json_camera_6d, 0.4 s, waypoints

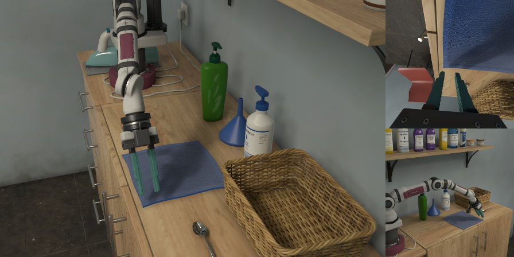R -101 138 1016, 19 98 -4, 94 -17 31, 25. Camera 678, 1 -86 -51
{"arm": {"position": [-0.101, 0.138, 1.016], "rotation": [-0.294, 0.094, 0.951, 0.937, -0.169, 0.306], "gripper": 0.025}}

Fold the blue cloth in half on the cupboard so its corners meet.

{"arm": {"position": [-0.102, 0.157, 1.026], "rotation": [-0.292, 0.097, 0.951, 0.938, -0.168, 0.305], "gripper": 0.025}}
